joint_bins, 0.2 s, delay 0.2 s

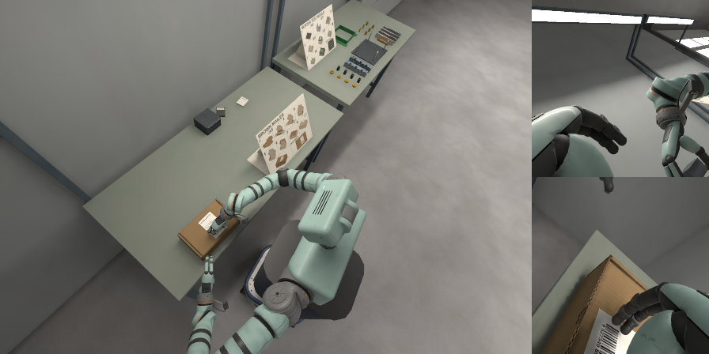R joints 52 19 -52 100 68 -84 31, 428 77 878, 3 -2 -100, 41 91 0, 39, tips 13 14 105, 18 66 106, 4 66 105. L joints 61 92 -111 122 39 73 -21, 357 229 965, 48 -74 -47, -26 39 -88, 50, tips 12 -8 104, 17 -70 105, 3 -71 105. Torso joints 260. Base. Camera 174 343 2045, 16 -47 -87, -86 -50 11

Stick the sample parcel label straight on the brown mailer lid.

123 148 133 160 140 116 144 161 128 128 128 128 127 128 128 128 128 128 128 128 128 128 128 128 159 128 128 128 128 128 128 128 128 128 128 128 128 128
